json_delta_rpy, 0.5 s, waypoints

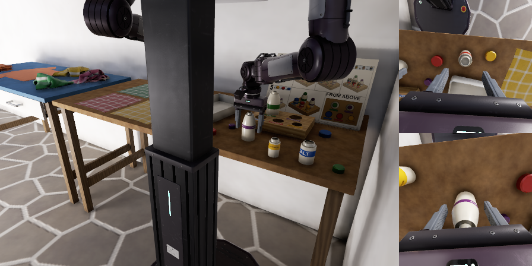R 268 -2 851, 0 0 -100, -5 100 0, 76. L 201 243 947, 0 0 -100, -5 100 0, 70. Base. Camera -566 -395 1232, 73 55 -41, 60 -80 -1

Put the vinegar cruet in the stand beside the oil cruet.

{"right": {"position": {"x": 0.6, "y": -0.3, "z": 0.0}, "rotation": {"roll": 0.3, "pitch": -0.1, "yaw": -0.1}, "grip": 0.06}, "left": {"position": {"x": -0.4, "y": -0.6, "z": 0.2}}, "base": {"forward": 0.2, "left": 0.0, "turn_left": 0.0}}
